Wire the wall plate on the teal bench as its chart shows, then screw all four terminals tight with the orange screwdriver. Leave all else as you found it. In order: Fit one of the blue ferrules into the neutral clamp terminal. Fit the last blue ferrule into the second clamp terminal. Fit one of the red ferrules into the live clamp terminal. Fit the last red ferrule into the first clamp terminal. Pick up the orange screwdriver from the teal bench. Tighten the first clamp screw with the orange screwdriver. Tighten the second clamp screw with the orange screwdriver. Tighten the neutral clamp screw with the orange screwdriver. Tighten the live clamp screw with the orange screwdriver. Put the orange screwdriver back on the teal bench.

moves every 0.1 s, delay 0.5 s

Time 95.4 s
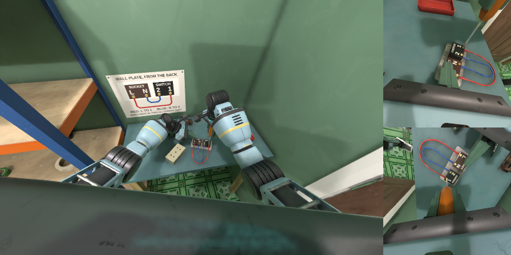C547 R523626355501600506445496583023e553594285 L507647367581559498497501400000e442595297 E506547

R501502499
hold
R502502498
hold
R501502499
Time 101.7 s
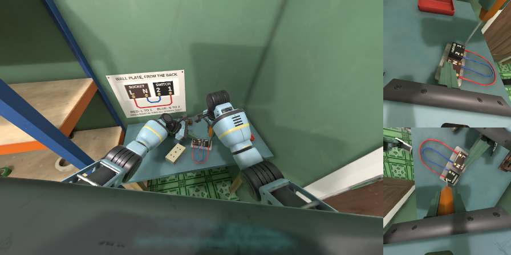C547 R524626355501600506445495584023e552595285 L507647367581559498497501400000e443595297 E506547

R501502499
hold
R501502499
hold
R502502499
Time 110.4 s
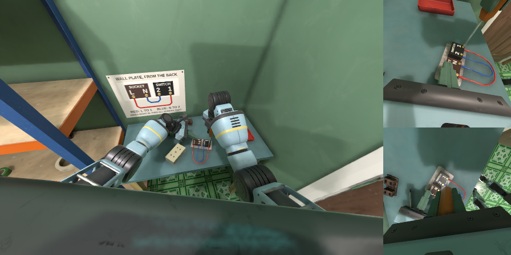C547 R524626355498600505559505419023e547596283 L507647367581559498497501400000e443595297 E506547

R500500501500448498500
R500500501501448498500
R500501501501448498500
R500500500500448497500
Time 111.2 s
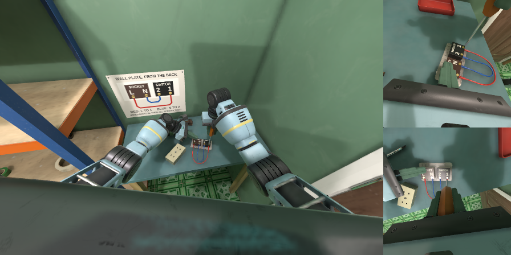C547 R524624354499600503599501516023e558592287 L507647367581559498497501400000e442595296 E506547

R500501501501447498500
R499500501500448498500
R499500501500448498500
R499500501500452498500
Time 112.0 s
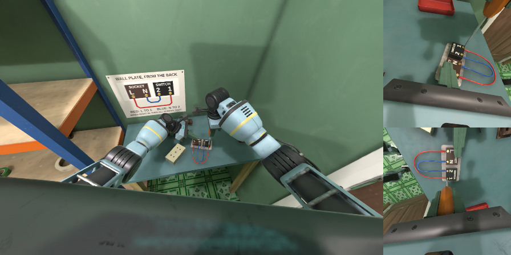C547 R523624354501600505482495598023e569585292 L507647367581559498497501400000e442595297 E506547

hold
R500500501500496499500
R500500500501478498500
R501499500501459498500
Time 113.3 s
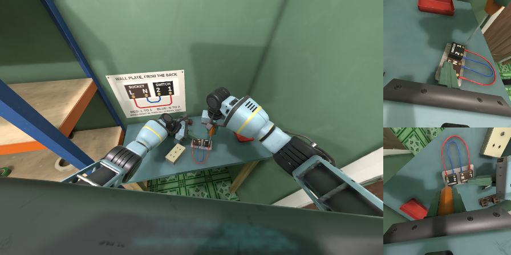C547 R524623354500600507401499515023e576579295 L507647367581559498497501400000e442595297 E506547

R499502501499549502500
R500502501499530501500
R500501501500511500500
hold
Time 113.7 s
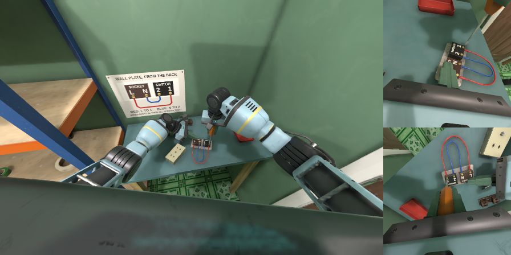C547 R524624354500600507404498526023e576579294 L507647367581559498497501400000e442595297 E506547

hold
R502503500
R504505501499500501500
R503505501
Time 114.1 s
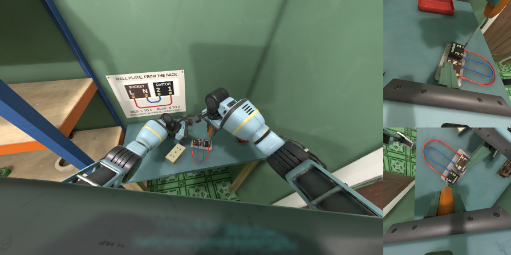C547 R523624354501600506439496579023e572583293 L507647367581559498497501400000e443595297 E506547

hold
R500501501
R499501502
hold
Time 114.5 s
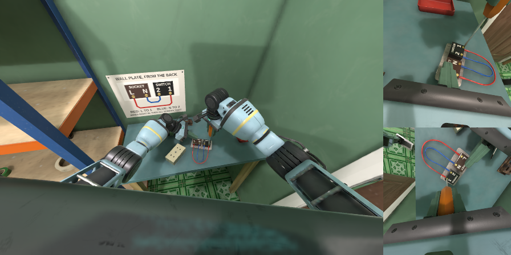C547 R523625354502600506441496580023e572583293 L507647367581559498497501400000e442595297 E506547

R499501502
R499500503
hold
R499501501
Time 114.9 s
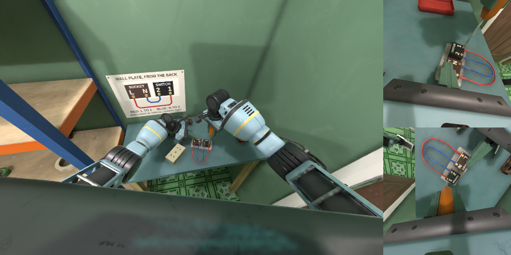C547 R524626354501600506441496580023e572583293 L507647367581559498497501400000e442595297 E506547

R501503499
hold
R501502499500500500500
hold
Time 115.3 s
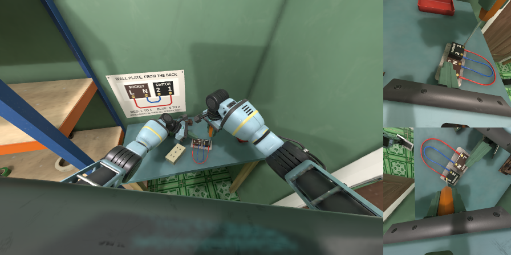C547 R524626355501600505441497581023e571583293 L507647367581559498497501400000e442595297 E506547

hold
R500501501
R500499501
hold
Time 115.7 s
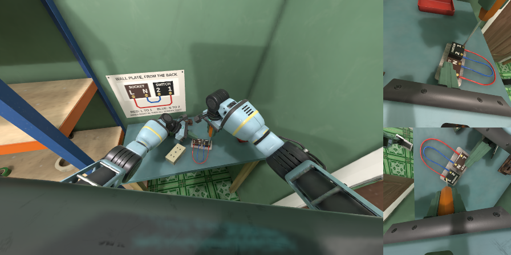C547 R524626355501600506441495580023e572583293 L507647367581559498497501400000e442595297 E506547

R500500501
hold
R500501500
hold
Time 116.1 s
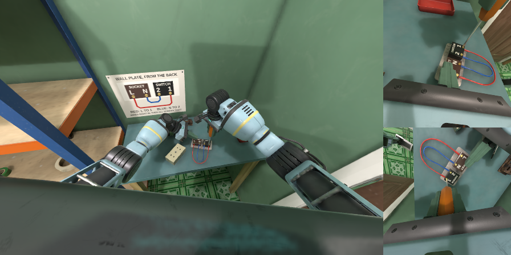C547 R524626355501600506441495580023e572583293 L507647367581559498497501400000e442595297 E506547

R501501499
hold
R502501499
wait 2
R500501500
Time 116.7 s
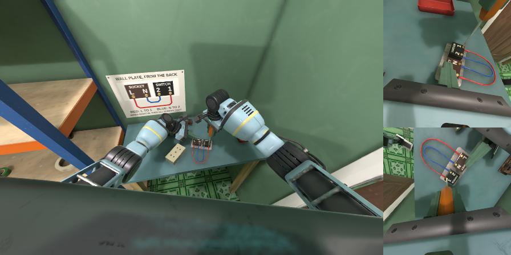C547 R524626355501600506441496580023e572583293 L507647367581559498497501400000e442595297 E506547

R500502501
hold
R500501501
hold
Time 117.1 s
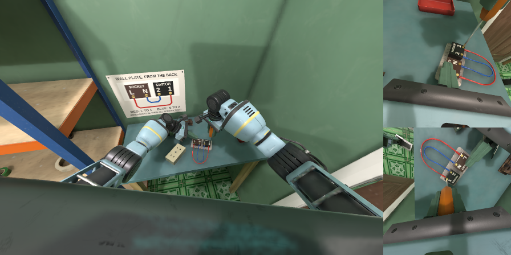C547 R524626354500600507441495580023e573584292 L507647367581559498497501400000e442595297 E506547

hold
R500502501499517501500
R500502500499536501500
R500502500499547502500
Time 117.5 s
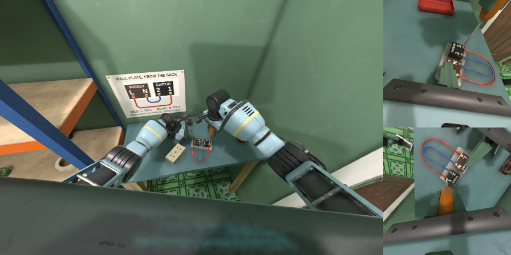C547 R524626355500600506441495580023e572584293 L507647367581559498497501400000e442595297 E506547

R500502500499551502500
R500502500499553503500
R500502499499554503500
R500502499499554503500
R499502500499554502500
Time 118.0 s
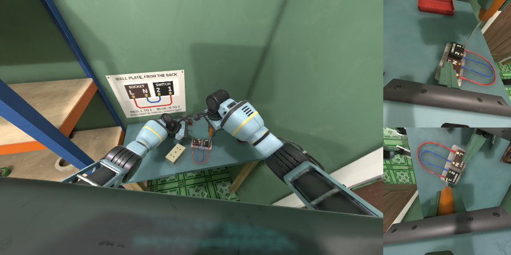C547 R524626355501600505463495593023e570585292 L507647367581559498497501400000e442595297 E506547

R499502500499554503500
R499502500499554503500
R499503500499554503500
R499503500499552503500
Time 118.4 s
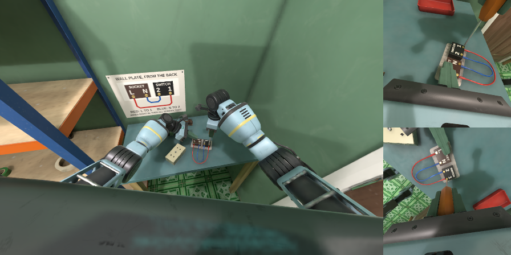C547 R524626355501600504539496592023e566588290 L507647367581559498497501400000e442595297 E506547

R499503500499544503500
R499503500499532502500
R499503500500517501500
R500502500500506501500
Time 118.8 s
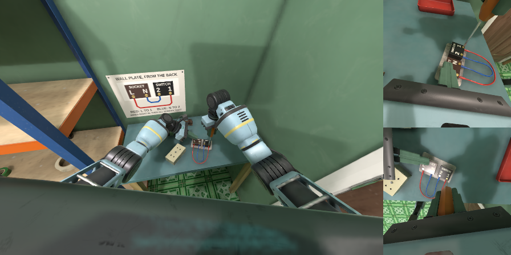C547 R524626354500600503593499536023e560592288 L507647367581559498497501400000e442595297 E506547

R500500501500499501500
R500497501499493500500
R499495501500476499500
R498493501501458498500
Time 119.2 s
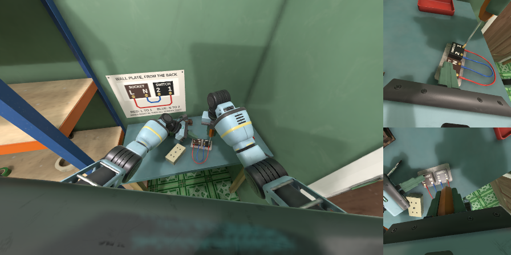C547 R524626354498600503597502474023e555594286 L507647367581559498497501400000e442595297 E506547

R498496501501450498500
R498499501500450498500
R498501501500449498500
R497501501501449498500
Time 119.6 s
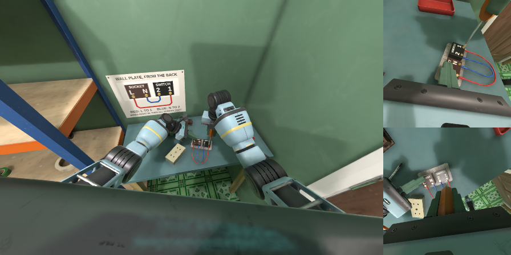C547 R524626354498600503597503475023e555594286 L507647367581559498497501400000e442595296 E506547

R498501501501449498500
R497500501500449498500
R497500502500449497500
R497500502501449497500
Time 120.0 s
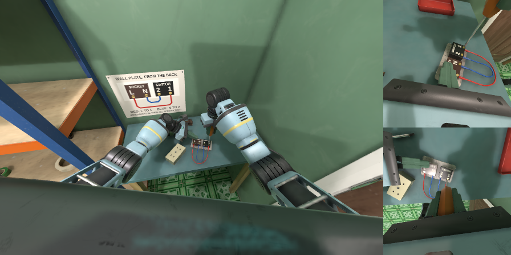C547 R523624354499600503591499542023e560591289 L507647367581559498497501400000e442595297 E506547

R497501501501449498500
R497500501500449498500
R497500501500449498500
R497500502501449498500
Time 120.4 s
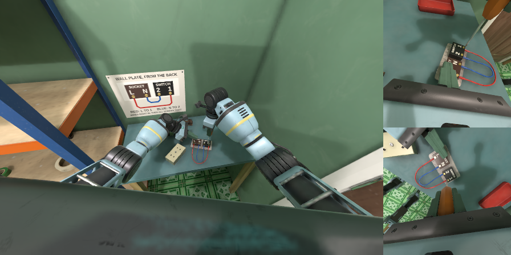C547 R522624354500600504536496593023e564587291 L507647367581559498497501400000e442595297 E506547

R497501501501448498500
R497500501501448498500
R497500501500449498500
R496500501500449498500
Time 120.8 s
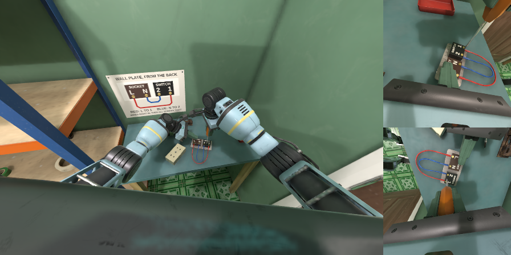C547 R520624355501600505460496592023e567583293 L507647367581559498497501400000e442595297 E506547

R497501501501449497500
R497500501501452498500
R498500500500470499500
hold
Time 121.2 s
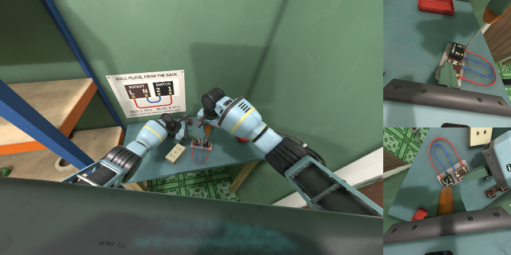C547 R519624355500600507407497538023e571580295 L507647367581559498497501400000e442595297 E506547

hold
R500500501500500500500
hold
R500501501
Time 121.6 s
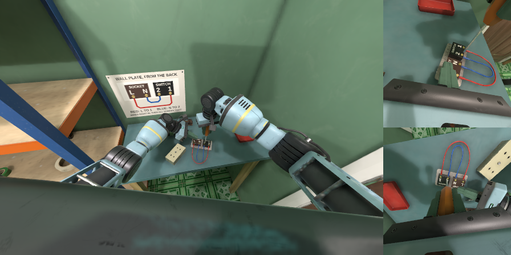C547 R517624355498600507407501464023e572576296 L507647367581559498497501400000e442595297 E506547

R500503502
R500505503
R499505502
R499503501
hold
R499500500
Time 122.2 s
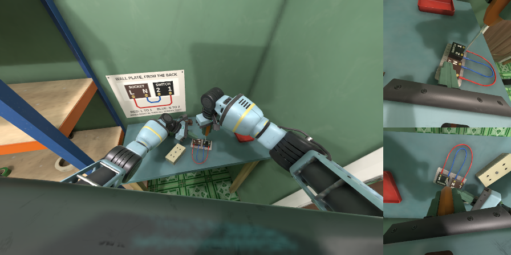C547 R517624355498600507410501456023e572575297 L507647367581559498497501400000e442595297 E506547

R498501500
R498501500
R498501500
hold
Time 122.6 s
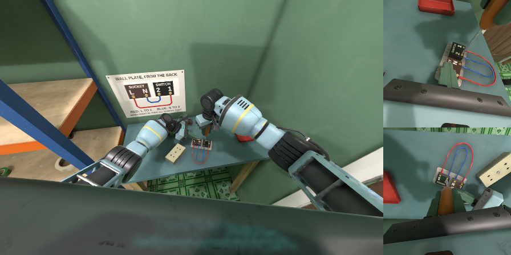C547 R517626356498600507410501456023e572576297 L507647367581559498497501400000e442595297 E506547

R500501500
R502502501
hold
R502502501
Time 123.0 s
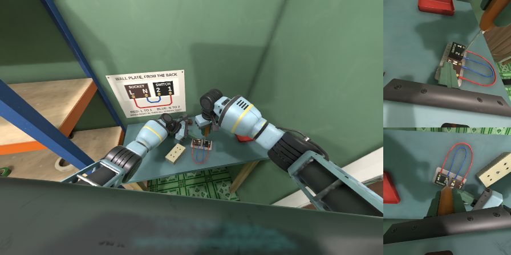C547 R516626356498600507410502456023e571576297 L507647367581559498497501400000e442595297 E506547

R502502501500501499500
hold
hold
R500501500
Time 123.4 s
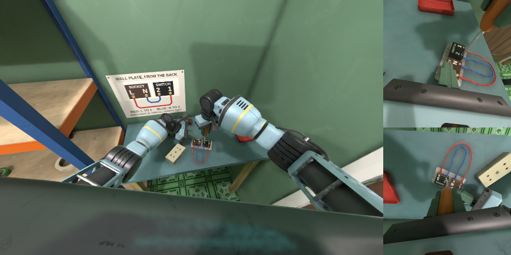C547 R516626356498600507410501456023e571576297 L507647367581559498497501400000e442595297 E506547

R499499500
hold
R500500501
hold
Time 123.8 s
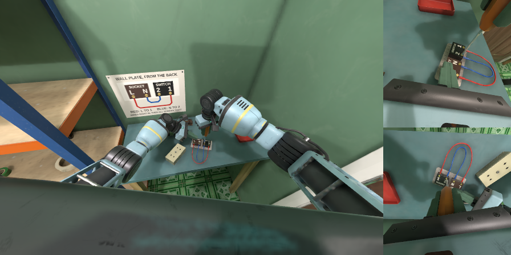C547 R516626356498600507410501456023e571576297 L507647367581559498497501400000e443595297 E506547

R501501501
hold
R502501501
hold
R502501501
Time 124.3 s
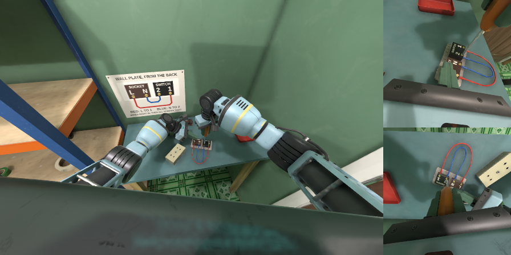C547 R516626355499600507410502457023e571576297 L507647367581559498497501400000e442595297 E506547

hold
R502501502
R501501501
R499502500
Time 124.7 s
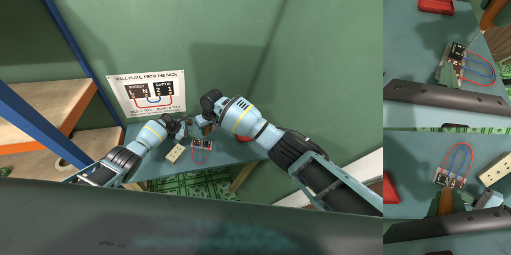C547 R517626356498600507410502457023e571576297 L507647367581559498497501400000e442595297 E506547

hold
hold
hold
R500502501500516501500
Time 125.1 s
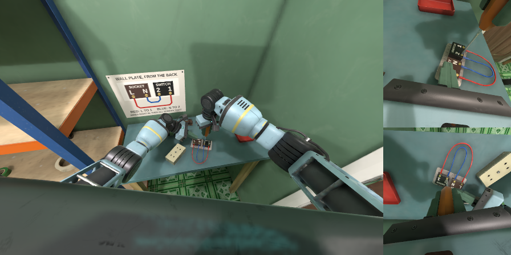C547 R517626356498600507410501457023e572576297 L507647367581559498497501400000e442595297 E506547

R500502501500532501500
R500502501499542502500
R501502500499546502500
R501502500500548502500
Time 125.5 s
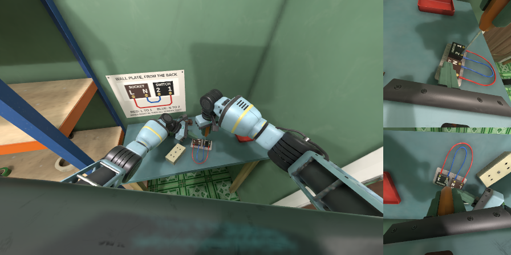C547 R517626356499600507410502457023e571576297 L507647367581559498497501400000e442595297 E506547

R500502500500549502500
R500502500499549502500
R500502500499549503500
R500502500499549503500
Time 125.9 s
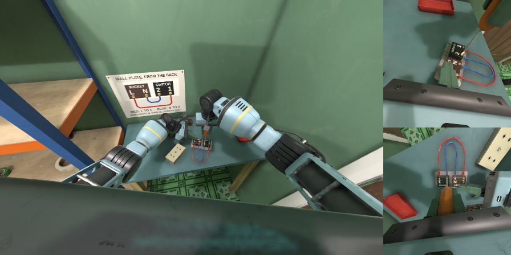C547 R517626356500600507400499504023e570578296 L507647367581559498497501400000e443595297 E506547

R500502500499547502500
R500502500499539502500
R500502500500528502500
R500502500500515501500
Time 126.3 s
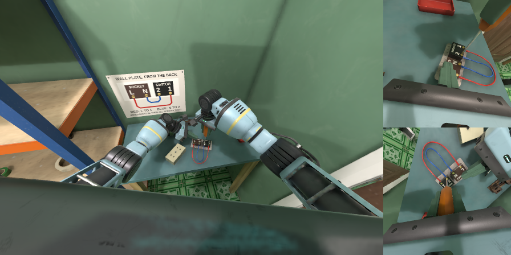C547 R517626356501600507427496569023e567581295 L507647367581559498497501400000e442595297 E506547

hold
hold
R499502500499516501500
R499502500499533502500
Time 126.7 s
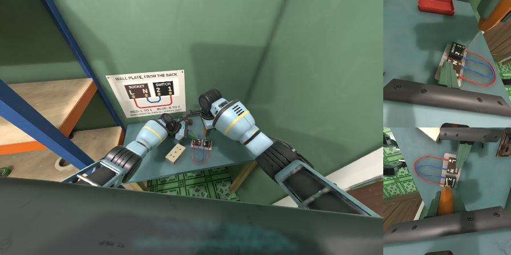C547 R517626356501600505481495598023e564584293 L507647367581559498497501400000e443595297 E506547

R499502500499542502500
R500502499499546502500
R499503499499548503500
R499503500499548503500
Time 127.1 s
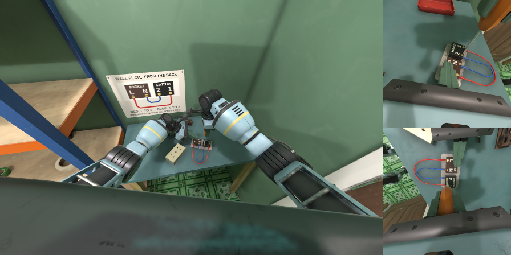C547 R517626356501600505493495600023e563584293 L507647367581559498497501400000e442595297 E506547

R499503500499548503500
R499503500499548503500
R499503500499549503500e492506495
R499503500499548503500
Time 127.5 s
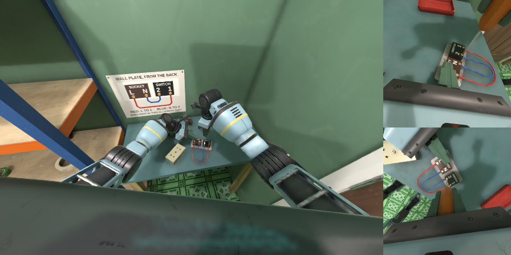C547 R517626355501600504554496584023e560586291 L507647367581559498497501400000e443595297 E506547

R499503500500549503500
R498503500500549502500
R499503501499549503500
R499503501499549503500e494504496
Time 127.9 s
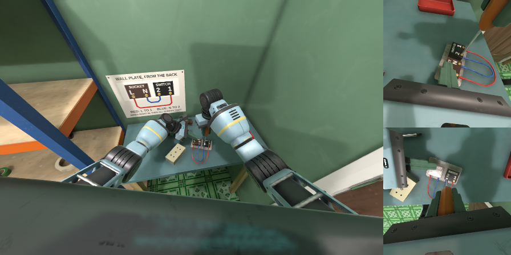C547 R517626355500600503596499528023e555589289 L507647367581559498497501400000e442595297 E506547

R499503501499549503500e498503497
R499503500500547503500e500503497
R499503500500539502500
R500503501499529502500e499503498
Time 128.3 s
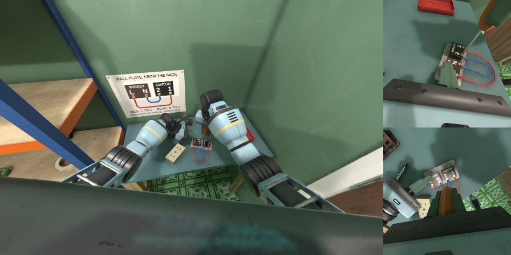C547 R517626355499600504591503458023e551592287 L507647367581559498497501400000e442595297 E506547

R500503501499516501500
hold
R500500501500499500500
R500497501500493500500e507497503
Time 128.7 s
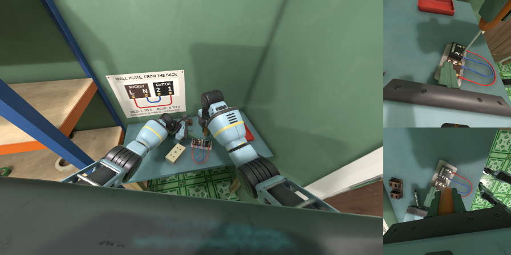C547 R517626356498600505543506410023e549593286 L507647367581559498497501400000e443595297 E506547

R499495501500476499500
R498494501501459498500
R497497500501451498500
R496500500500450498500
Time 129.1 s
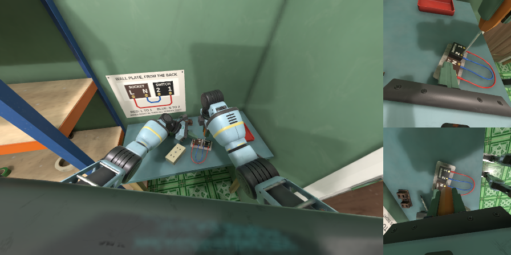C547 R516626355497600505525505403023e548593286 L507647367581559498497501400000e442595296 E506547

R496500500500450498500
R497500501500450498500
R497500501500451498500
R497501501500451497500
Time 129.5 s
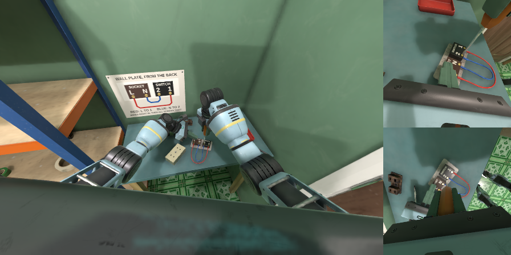C547 R516624355497600504564505423023e552591288 L507647367581559498497501400000e442595297 E506547

R497501501501450498500e509490506
R497501501500450498500
R497500501500451498500
R496501501500450498500
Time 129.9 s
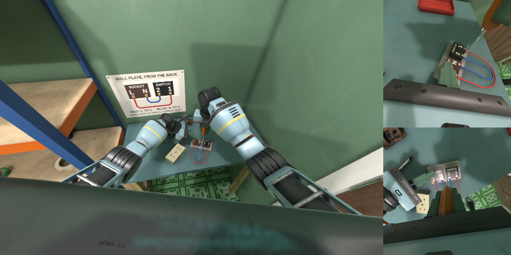C547 R514624355498600503599502488023e555587290 L507647367581559498497501400000e442595296 E506547

R497500501501450498500
R497500502501450498500
R497500502500450498500
R496501501500450498500
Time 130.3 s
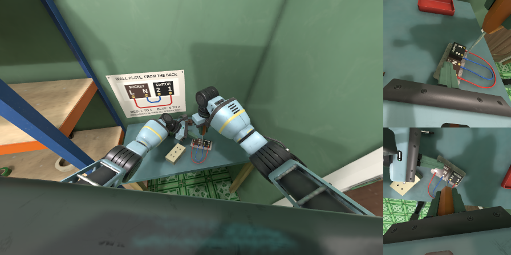C547 R513624356500600503581498559023e558583293 L507647367581559498497501400000e443595297 E506547

R496500501501450498500
R496500501501450498500
R497500502500450497500
R497501502500454497500
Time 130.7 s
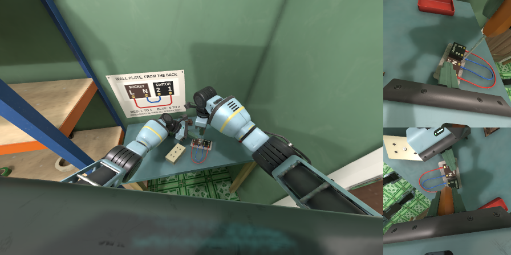C547 R511624356501600504518496598023e560580295 L507647367581559498497501400000e443595297 E506547

R497501501500471499500
R499500500
hold
R500500501500500500500
